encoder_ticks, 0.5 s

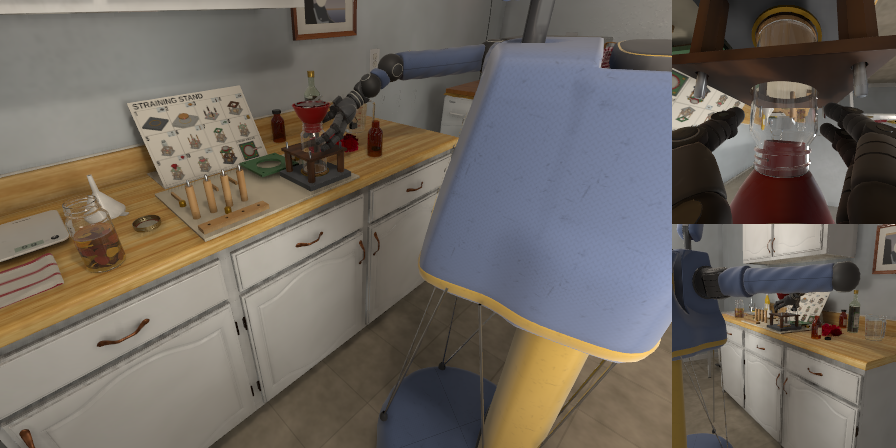R joints 103 73 -102 132 -31 5 2, 664 -153 1062, 38 76 -53, -89 45 1, 104, tips 0 -64 177, 15 62 178, -15 62 178. Torso joints 622. Base. Camera -36 776 1426, 48 -71 -52, -84 -54 -2
3225,2875,892,3555,1700,2110,2068,104,0,-64,177,15,62,178,-15,62,178,622,0,0,2048

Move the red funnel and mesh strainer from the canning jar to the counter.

3249,2933,918,3566,1661,2165,2068,138,0,-81,177,15,80,178,-15,79,178,622,0,0,2048
